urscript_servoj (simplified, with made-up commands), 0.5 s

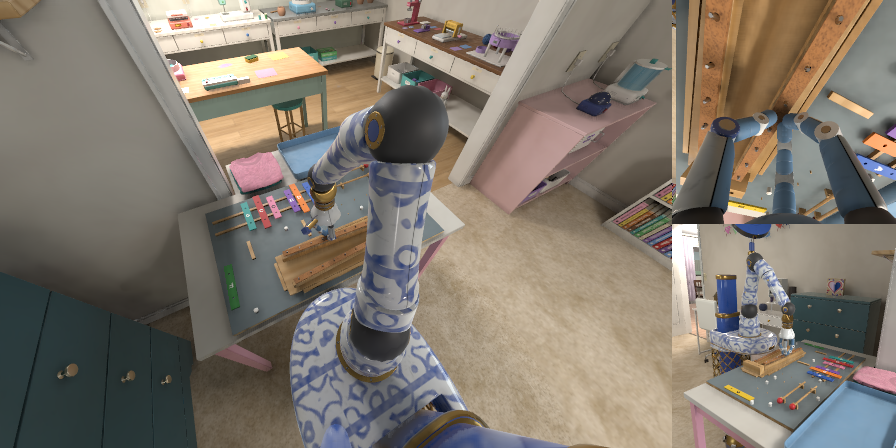R joints 36 23 31 125 -21 37 14, 416 -61 73, -1 -2 -100, 100 -6 -1, 4, tips 0 -18 146, 7 3 146, -4 3 147. Torso joints 464. Base. Camera 6 117 720, 53 -27 -80, -46 -89 0
servoj([0.6301, 0.3930, 0.5447, 2.1901, -0.3738, 0.6499, 0.2457])
rq_move(247)
set_thumb([0.000, -0.018, 0.146])
set_index([0.007, 0.003, 0.146])
set_middle([-0.004, 0.003, 0.147])
set_torso([0.464])
set_base([0.000, 0.000, 0.0000])

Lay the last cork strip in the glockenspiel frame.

servoj([0.6128, 0.4166, 0.5257, 2.1959, -0.3966, 0.6228, 0.2658])
rq_move(246)
set_thumb([0.000, -0.005, 0.141])
set_index([-0.010, -0.006, 0.135])
set_middle([0.012, -0.008, 0.135])
